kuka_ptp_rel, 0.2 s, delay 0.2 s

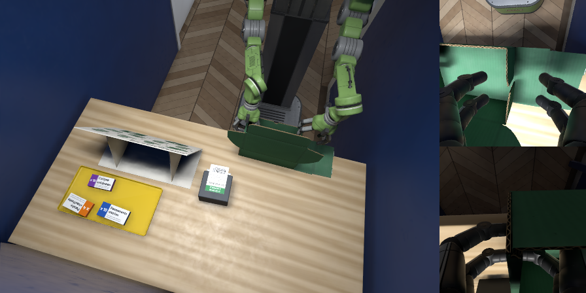R joints -12 -28 63 62 24 -95 -48, 512 -132 23, 33 0 -94, 2 100 1, 5, tips 20 -10 127, 18 12 129, -18 12 129, -18 -10 127. L joints -1 -13 77 42 62 -135 -37, 512 135 119, -1 -20 -98, 2 98 -20, 70, tips 18 43 145, 18 -43 145, -18 -43 145, -18 43 145. Torso joints 713. Base. Camera 1116 -119 1101, -42 -9 -90, -24 97 2

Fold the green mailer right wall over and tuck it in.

R: PTP_REL {A1 0.54, A2 -0.22, A3 -0.01, A4 0.21, A5 0.30, A6 0.16, A7 -0.57}
R: GRIP(0.2)
R: SET_ring({ring_x 0.0, ring_y 0.9, ring_z 0.0})
L: PTP_REL {A1 -0.52, A2 -0.10, A3 0.18, A4 0.03, A5 -0.23, A6 0.01, A7 0.46}
L: GRIP(70.2)
SET_base({forward 0.1, left 1.1, turn_left 0.02})
